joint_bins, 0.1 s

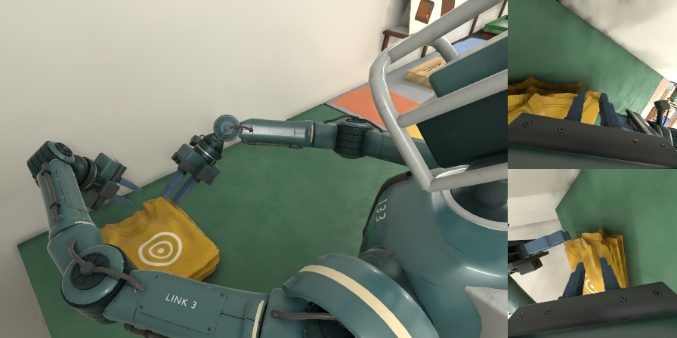R joints 77 0 -73 55 -78 54 48, 568 175 88, 7 78 -62, -5 -62 -79, 28. L joints 85 36 -75 45 113 -85 -164, 628 250 95, 8 -59 -80, 11 -80 59, 26. Torso joints 258. Base. Camera -24 410 638, 61 -50 -62, -65 -76 -1

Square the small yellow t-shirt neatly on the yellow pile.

128 126 128 126 128 128 127 66 128 128 128 128 128 128 128 61 128 128 128 128
